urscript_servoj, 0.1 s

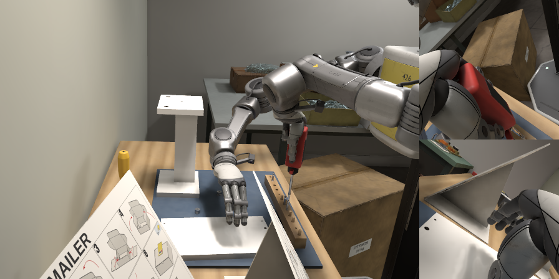R joints 69 22 -89 67 -20 26 87, 612 192 66, 1 47 -88, -1 88 47, 99, tips 9 -6 132, 25 109 135, 7 108 136, -11 109 131. L joints 77 63 -64 125 125 -68 -46, 448 111 209, -8 3 -100, 50 87 -1, 35, tips 14 -24 133, 25 -76 135, 6 -76 135, -11 -47 60. Torso joints 679. Base. Camera 805 1023 590, -13 -93 -35, -99 12 6
servoj([1.2114, 0.3863, -1.5447, 1.1761, -0.3457, 0.4560, 1.5127]) # right
rq_move(13) # right
set_thumb([0.009, -0.006, 0.132]) # right
set_index([0.025, 0.109, 0.135]) # right
set_middle([0.007, 0.108, 0.136]) # right
set_ring([-0.011, 0.109, 0.131]) # right
servoj([1.3405, 1.1025, -1.1158, 2.1770, 2.1867, -1.1835, -0.8048]) # left
rq_move(168) # left
set_thumb([0.014, -0.024, 0.133]) # left
set_index([0.025, -0.076, 0.135]) # left
set_middle([0.006, -0.076, 0.135]) # left
set_ring([-0.011, -0.047, 0.060]) # left
set_torso([0.679])
set_base([0.000, 0.000, 0.0000])

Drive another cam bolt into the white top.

servoj([1.1668, 0.3707, -1.5130, 1.1502, -0.3379, 0.4759, 1.4640]) # right
rq_move(0) # right
set_thumb([0.007, -0.018, 0.129]) # right
servoj([1.3433, 1.1008, -1.1128, 2.1696, 2.1925, -1.1894, -0.8071]) # left
rq_move(204) # left
set_thumb([0.025, -0.071, 0.111]) # left
set_index([0.023, -0.051, 0.127]) # left
set_middle([0.005, -0.050, 0.124]) # left
set_torso([0.678])
set_base([0.000, 0.000, -0.0004])
